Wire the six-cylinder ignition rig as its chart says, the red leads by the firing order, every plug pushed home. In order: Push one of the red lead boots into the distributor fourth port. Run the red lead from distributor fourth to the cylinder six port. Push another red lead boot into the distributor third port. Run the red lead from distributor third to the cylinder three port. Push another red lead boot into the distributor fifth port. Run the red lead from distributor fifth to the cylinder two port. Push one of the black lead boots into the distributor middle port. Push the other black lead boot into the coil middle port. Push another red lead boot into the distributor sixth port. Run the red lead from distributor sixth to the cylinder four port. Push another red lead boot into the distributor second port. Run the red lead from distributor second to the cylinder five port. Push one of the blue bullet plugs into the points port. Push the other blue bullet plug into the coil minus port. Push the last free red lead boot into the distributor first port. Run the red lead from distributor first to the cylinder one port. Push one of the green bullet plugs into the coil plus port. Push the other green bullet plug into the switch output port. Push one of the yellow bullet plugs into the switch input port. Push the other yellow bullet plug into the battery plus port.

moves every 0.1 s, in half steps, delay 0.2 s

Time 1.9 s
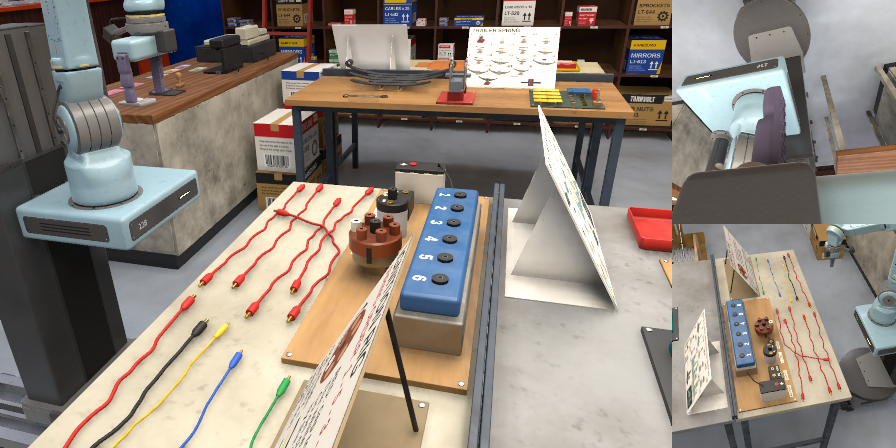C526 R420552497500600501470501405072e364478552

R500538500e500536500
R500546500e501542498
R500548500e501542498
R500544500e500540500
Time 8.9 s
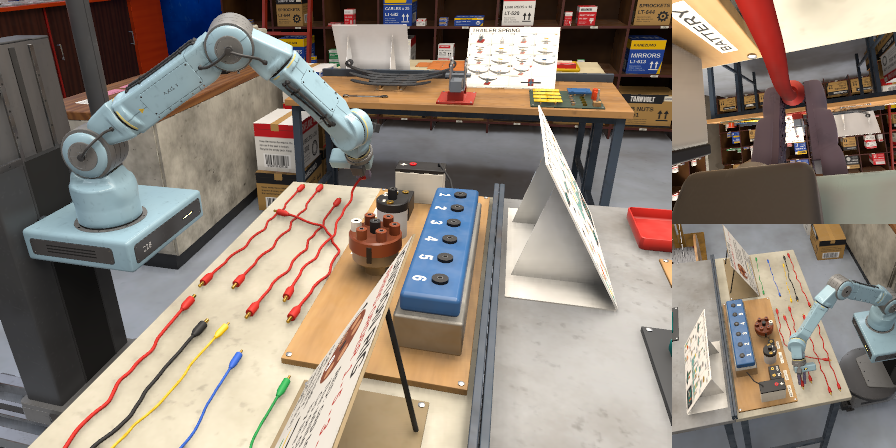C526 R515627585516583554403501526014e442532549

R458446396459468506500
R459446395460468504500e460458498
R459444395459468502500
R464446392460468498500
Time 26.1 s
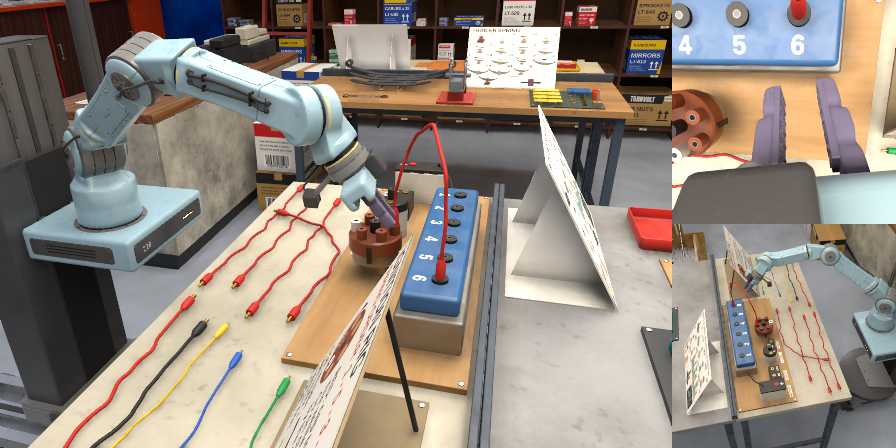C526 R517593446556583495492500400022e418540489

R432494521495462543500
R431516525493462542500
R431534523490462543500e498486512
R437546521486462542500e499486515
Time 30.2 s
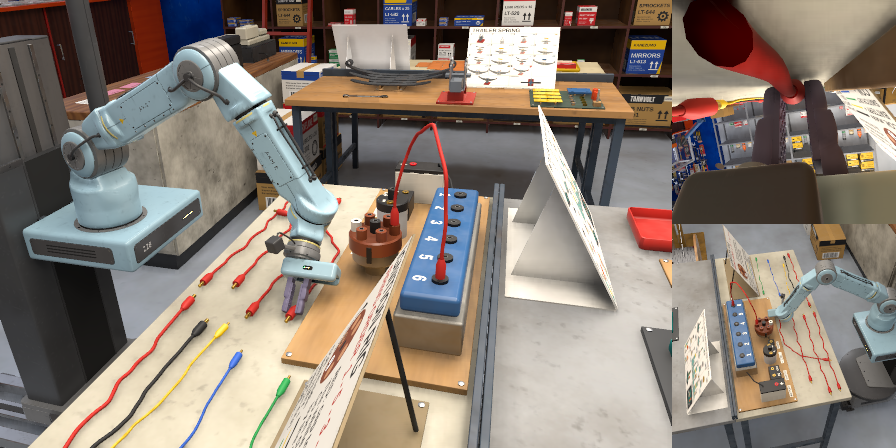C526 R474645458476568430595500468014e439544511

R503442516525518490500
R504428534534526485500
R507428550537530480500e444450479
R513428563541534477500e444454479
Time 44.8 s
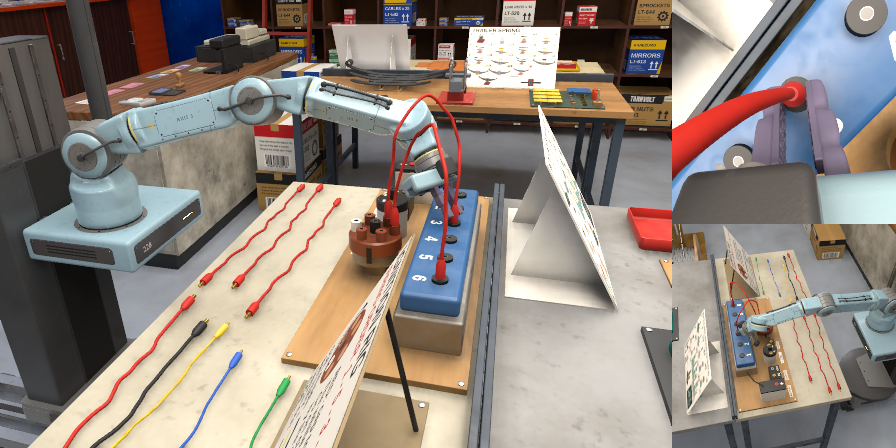C526 R555616491536574444416500446014e458567540

R499494502500500500510
R499494502500500500507
hold
hold
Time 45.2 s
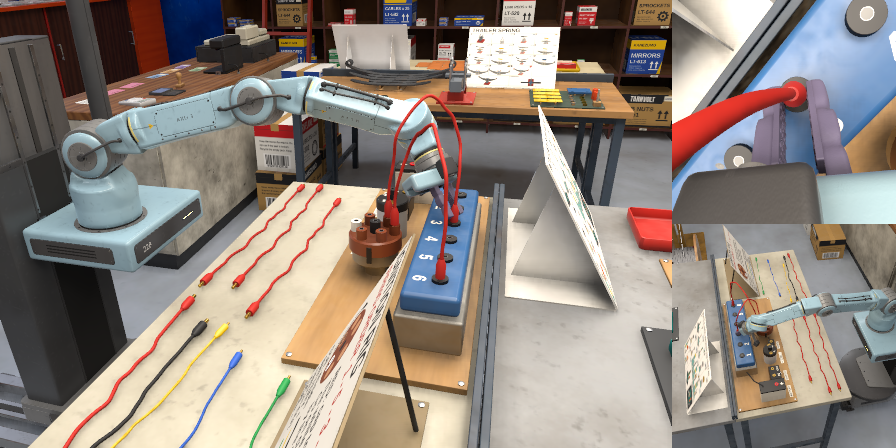C526 R555614491537574444416500446023e458566540

hold
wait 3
R499498502
R498494506
R494482517
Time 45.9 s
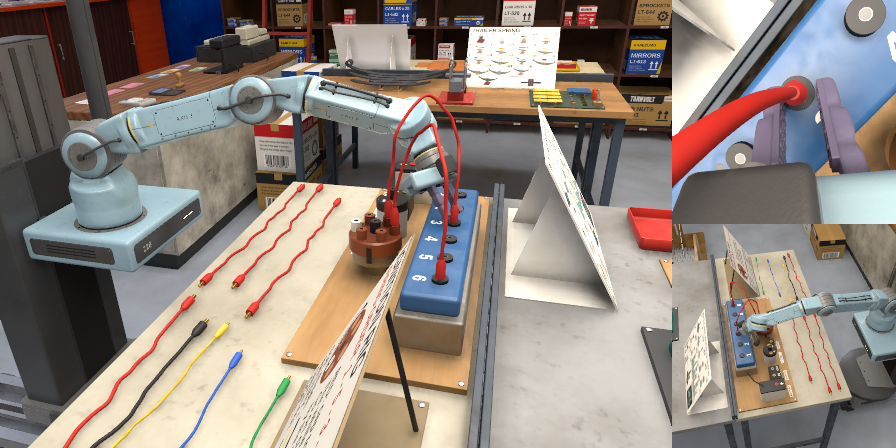C526 R555615491536574444416500446021e458566540

R488468527
R476448542
R466434551502496501500
R461424562507488505500
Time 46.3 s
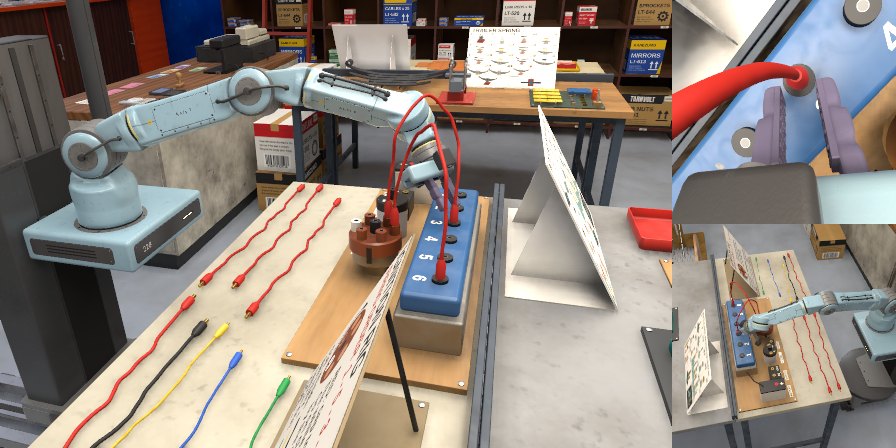C526 R553610496536574444416500446021e455556545

R460426562511478511500
R458430561517466517500
R450438554520460520500
R437460532521458523500
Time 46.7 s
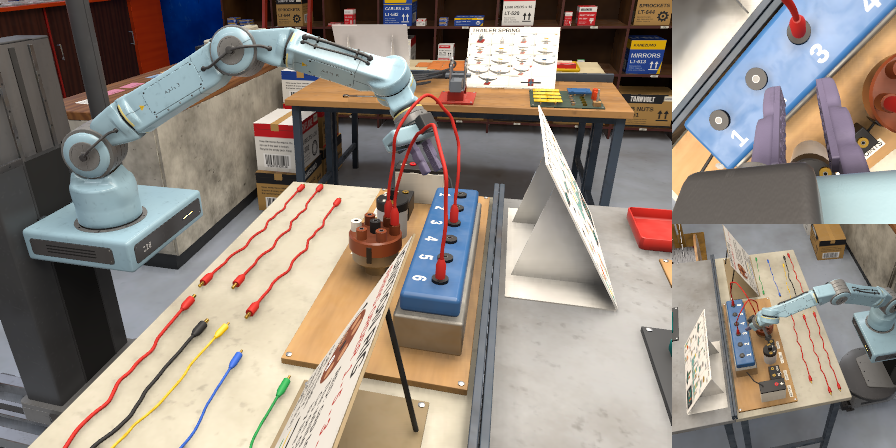C526 R545594509539579453424500435021e444535548

R422480515521454525500
R408498495517452528500e436446433
R399510485515452529500
R394514479512454530500
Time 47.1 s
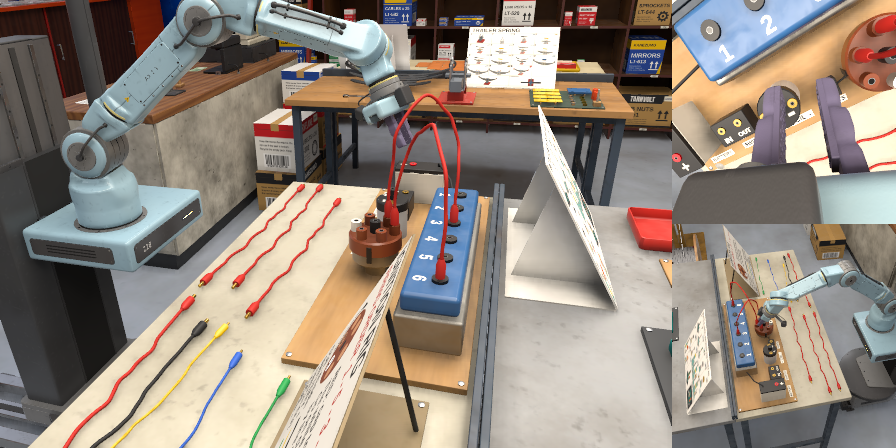C526 R532586515537590475445500417021e434524541

R390514480510454531500
R391512478507454533500
R396514476505454532500
R401520469503454533500
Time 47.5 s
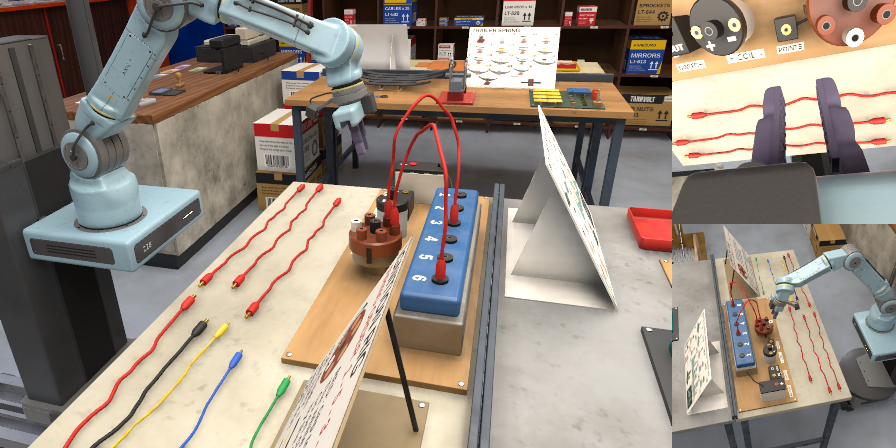C526 R506588512519598496482499402021e418513528

R405524458500456534500
R418534446496456533500
R427542432492454531500
R434546426491454531500
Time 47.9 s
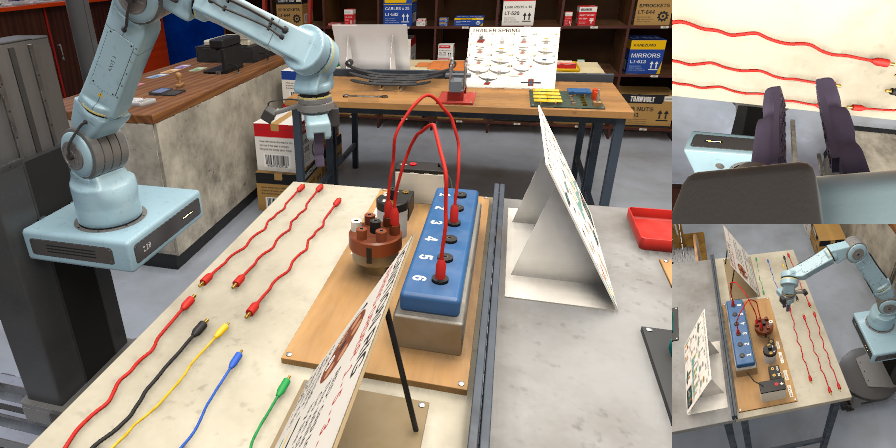C526 R487592506499600500512500401021e413511524

R438548425489456530500
R439548424485456529500
R440548422483456528505
R443552425480454525500
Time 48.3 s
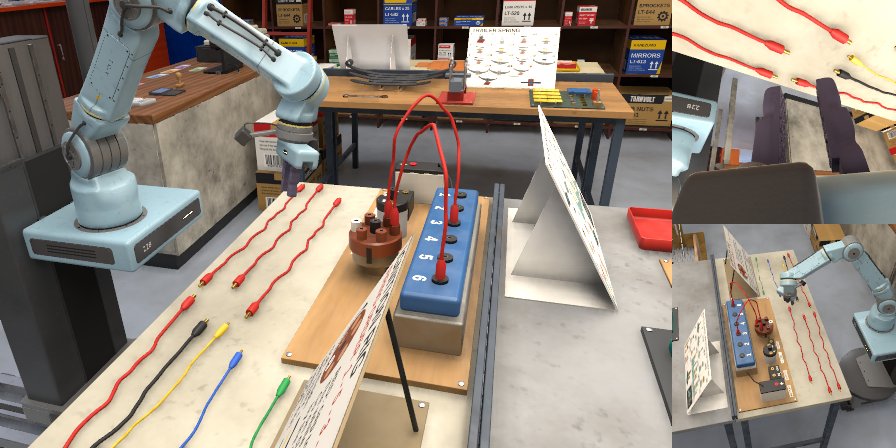C526 R471603488476596487549500413021e414515518

R449558432479456522506
R454568436475454521500e518520487
R461574440473454520500
R470576455473456515500
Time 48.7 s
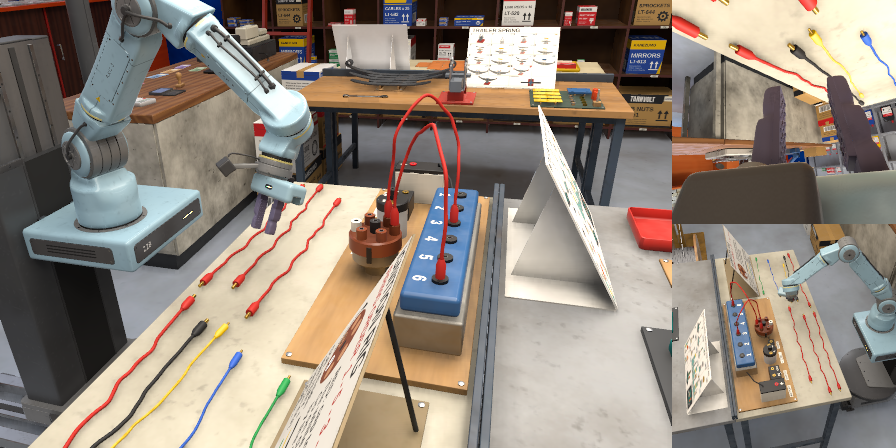C526 R458615472468587463576500435029e417518515

R484574468474458512500
R494568483479466509500
R498558493485478505500
R501542498491488501500
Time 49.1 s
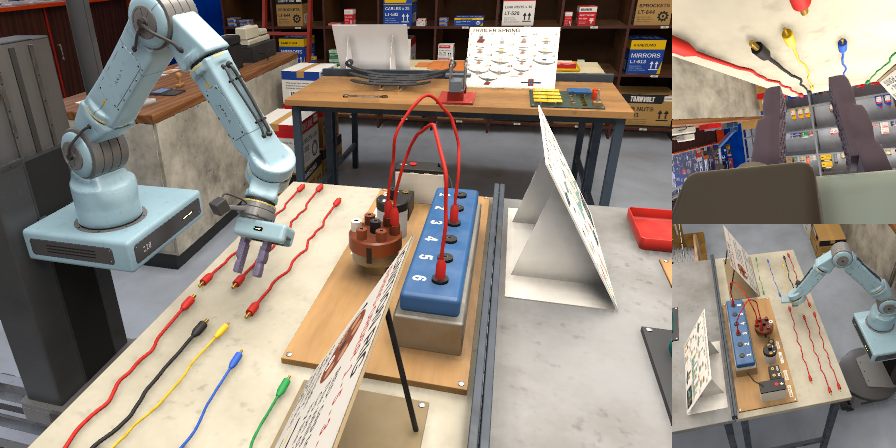C526 R452631463474574438593501462029e426526516

R501526498
hold
R502504501
hold
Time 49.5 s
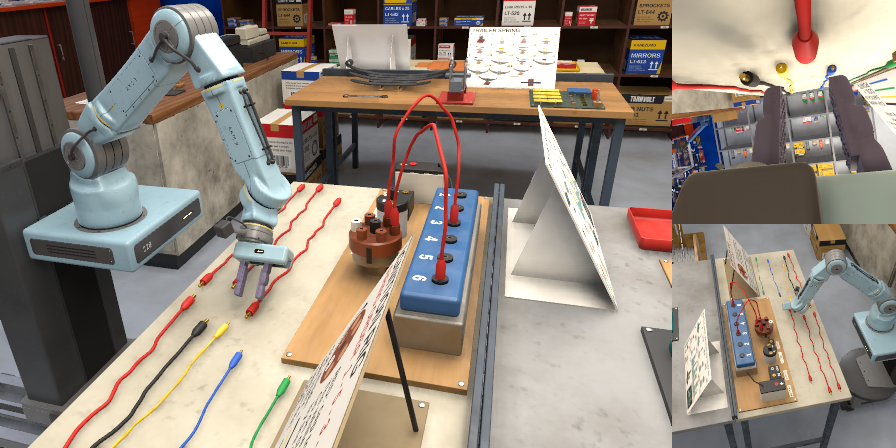C526 R452639462478571432595500470029e431530516

hold
R506508500497502501493
R511516500493504502500
R511522500493504502500
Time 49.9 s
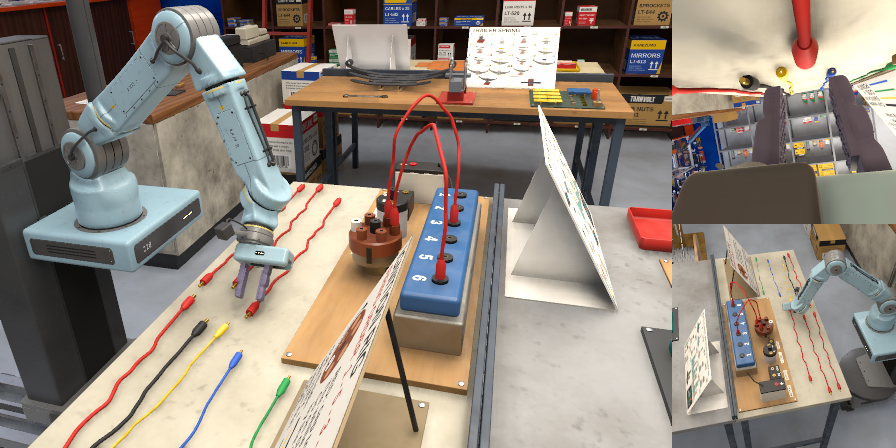C526 R453639462478570432595500469029e432531516

R507524498495502502500
R504518500
R502510501
hold
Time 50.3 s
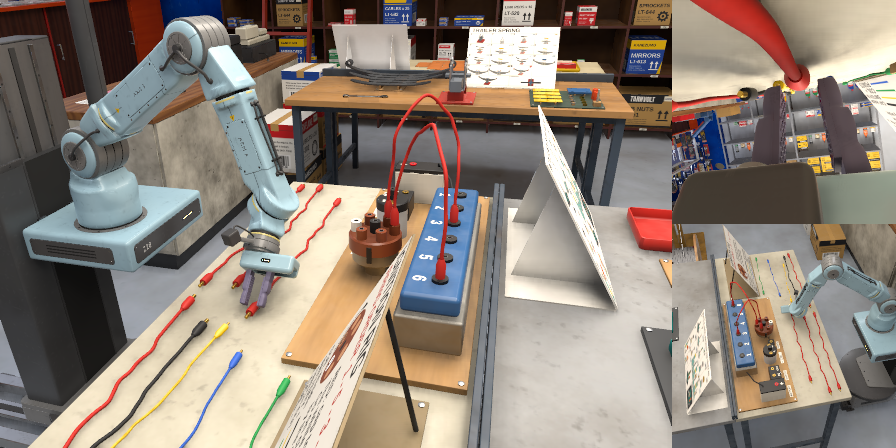C526 R455644462476567430595500467022e436536517

hold
R498500499500500500477
hold
hold
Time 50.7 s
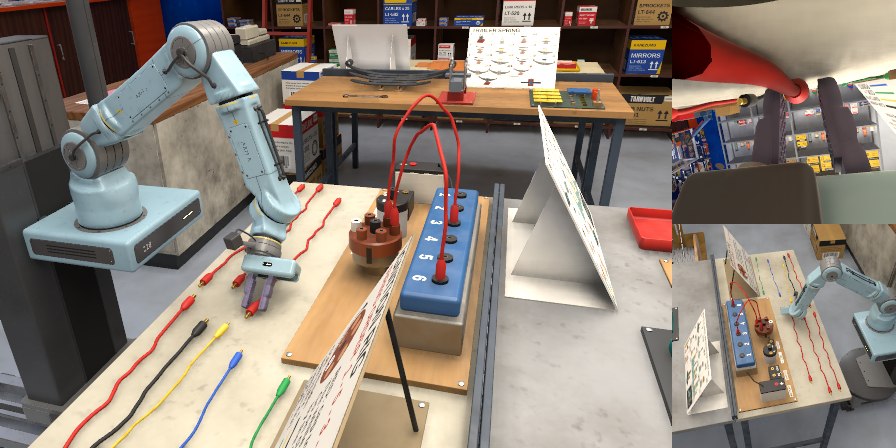C526 R455645462476567430595500468022e437537517

hold
hold
hold
R500490500503502499500
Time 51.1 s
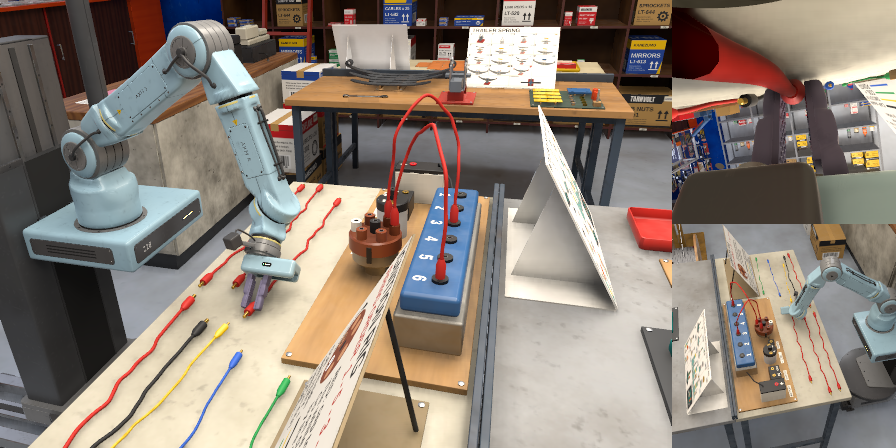C526 R454645462476567430595500468014e437537517

R502478501505504498500
R502458505515512495500
R507444509525518490500e442450474
R520432516534526483500e432448466
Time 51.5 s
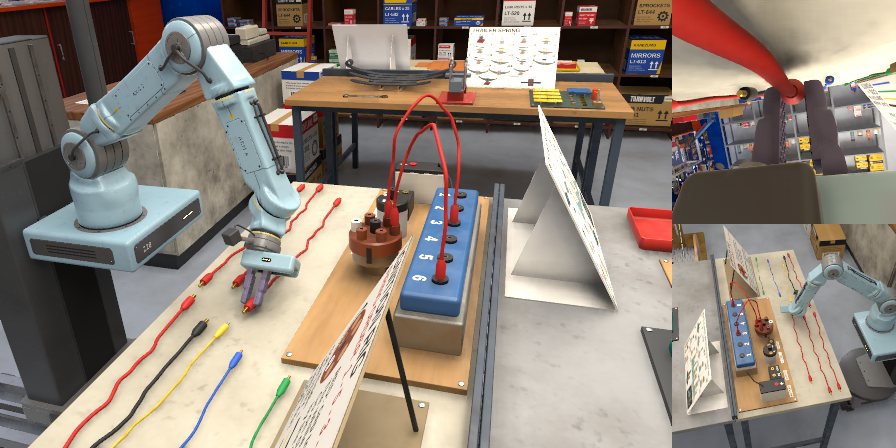C526 R455640463474571435593500463014e433532516

R531428525539532481500e435458467
R542430531541532477500
R547432533538532472500
R553430535537532469500
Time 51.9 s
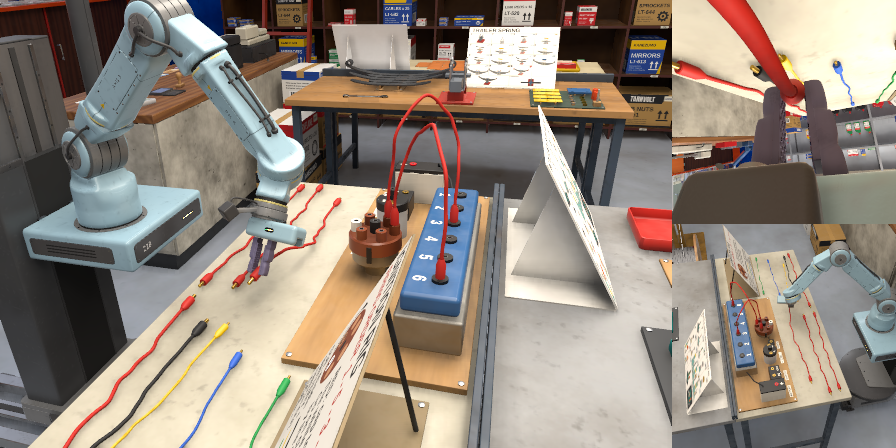C526 R461625468475589462583500444014e419523509

R555430536537532469500
R558430533536534467500
R562436530532534465500
R574446526529532462500
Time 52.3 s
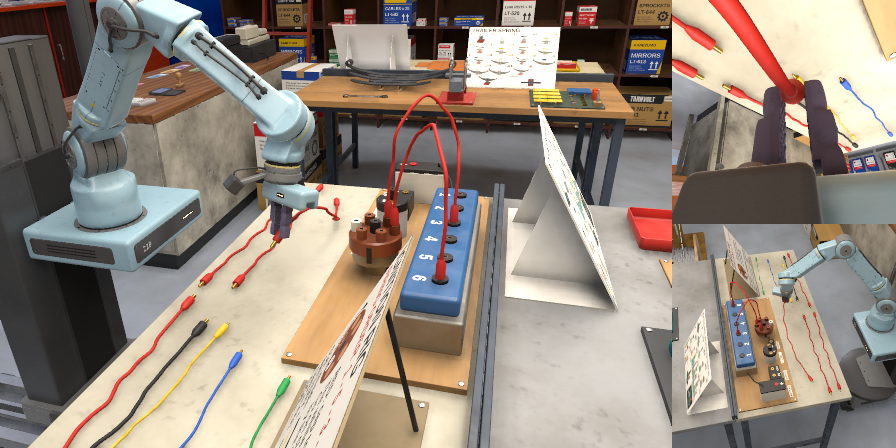C526 R471611474489599489569500428014e412520506

R584456521528532459500
R592464517524534458500
R593472514523534457500
R592486511519532456500
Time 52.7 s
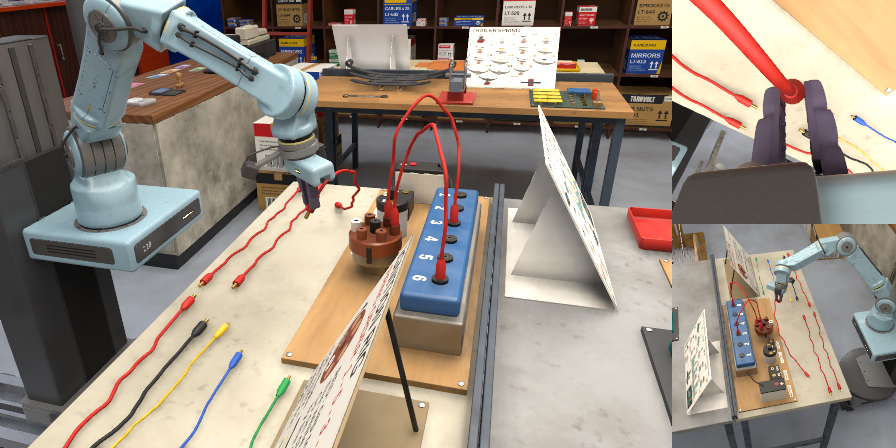C526 R491599480521597510546500411014e408520502

R587500507517532455500
R576520507512532456500
R564534505509528460500
R549540506506520472500
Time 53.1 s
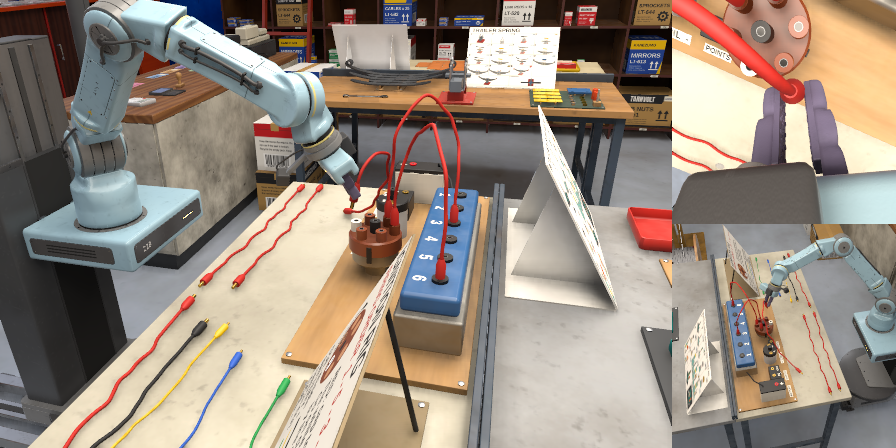C526 R509599482553584513524500403014e409524497

R535540505504512482500
R520530503
R508520501
R504508501
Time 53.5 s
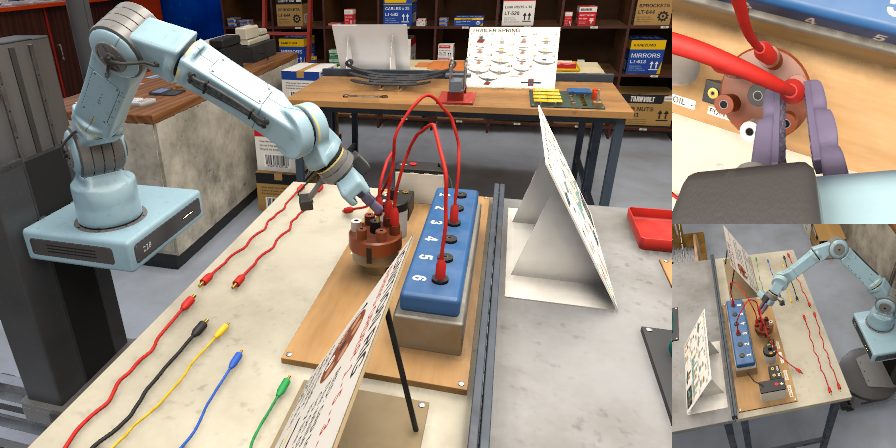C526 R517607483566575509514500401014e413530493

hold
R500502500
hold
hold
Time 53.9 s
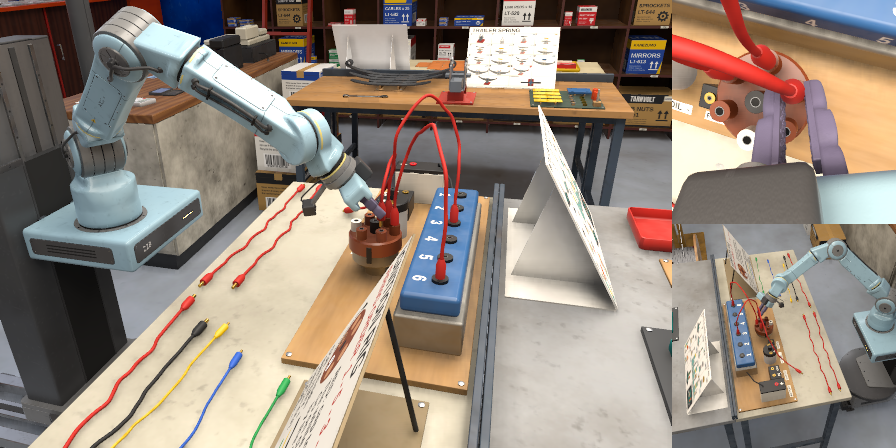C526 R518608483566575509514500401014e413531493

hold
R500504500500500494500
R499508502502500490500
R500512500
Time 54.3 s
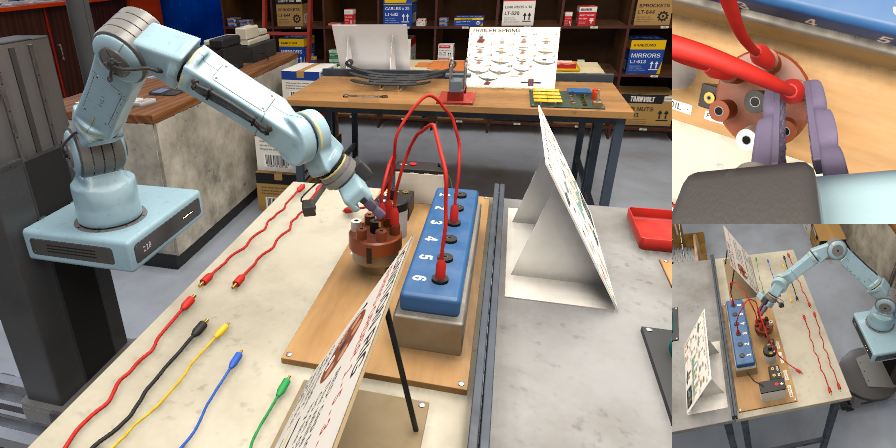C526 R518608483567574509514500401014e413531492

R500516500
R500522500
R500528500
R500534500
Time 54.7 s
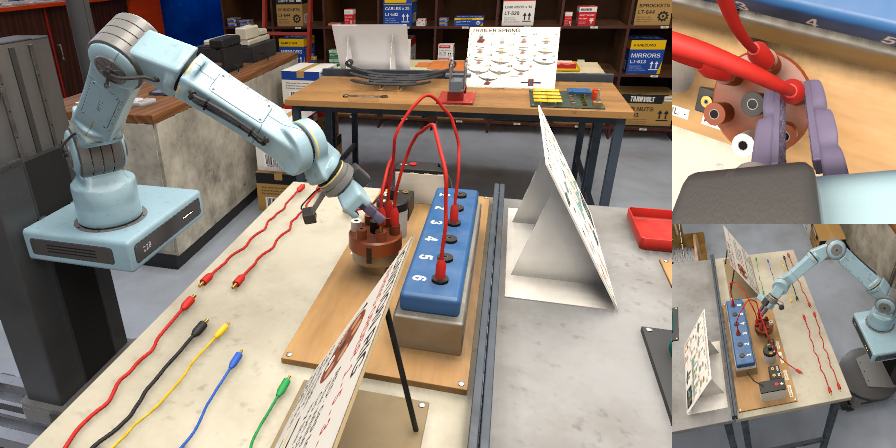C526 R517611483570571509513500401014e412533489

R500534500
R500530500
R500522500
R500510500
